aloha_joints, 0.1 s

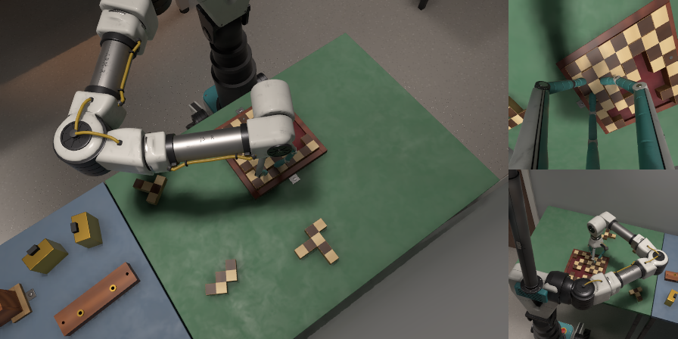R joints 91 50 -87 113 -94 93 122, 455 -163 44, -3 -4 -100, -50 87 -2, 30, tips 0 -22 199, 19 11 200, -18 8 199. Torso joints 258. Base. Camera 796 -373 961, -35 17 -92, 57 82 -7
[1.582, 0.878, -1.513, 1.968, -1.642, 1.627, 2.138, 0.17, 0.000, -0.022, 0.199, 0.019, 0.011, 0.200, -0.018, 0.008, 0.199, 0.258, 0.000, 0.000, 0.000]

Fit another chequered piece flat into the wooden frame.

[1.580, 0.879, -1.515, 1.968, -1.645, 1.625, 2.138, 0.09, 0.000, -0.018, 0.199, 0.002, 0.001, 0.194, -0.008, 0.011, 0.196, 0.258, 0.000, 0.000, 0.000]
